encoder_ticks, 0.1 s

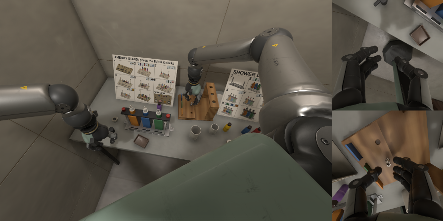R joints 91 48 -123 77 -63 7 -99, 541 -420 80, -7 -6 -100, -76 -64 9, 26, tips 0 -23 145, 23 21 147, 0 21 146, -23 21 146. L joints 105 26 -121 118 -63 1 -105, 437 118 173, 1 1 -100, -22 -98 -1, 30, tips 0 25 145, 23 -30 147, 0 -22 147, -23 -30 146. Torso joints 829. Base. Head -26 55. Camera 121 -33 744, 51 -25 -82, -43 -90 0
3088,2590,643,2927,1326,2127,919,26,0,-23,145,23,21,147,0,21,146,-23,21,146,3244,2348,676,3388,1330,2056,857,30,0,25,145,23,-30,147,0,-22,147,-23,-30,146,829,0,0,2048,1757,2673

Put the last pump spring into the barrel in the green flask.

3064,2582,642,2908,1347,2124,914,26,0,-23,145,23,21,147,0,21,146,-23,21,146,3244,2348,676,3388,1330,2056,857,30,0,25,145,23,-30,147,0,-23,147,-23,-30,146,829,0,0,2048,1758,2673
